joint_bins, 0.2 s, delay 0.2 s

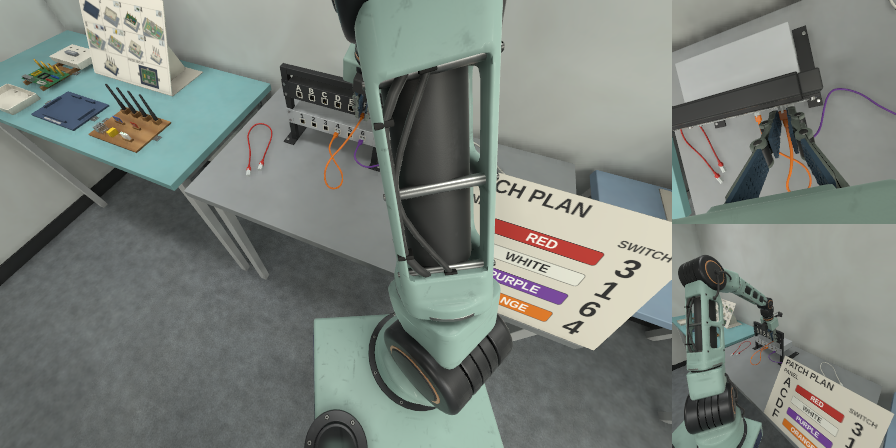R joints -34 26 -39 100 20 40 15, 603 25 201, 34 -4 -94, -42 -90 -12, 12. Torso joints 340. Base. Camera -11 131 642, 53 -3 -85, -6 -100 0

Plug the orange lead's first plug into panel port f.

128 128 128 128 128 128 128 0 128 128 128 128
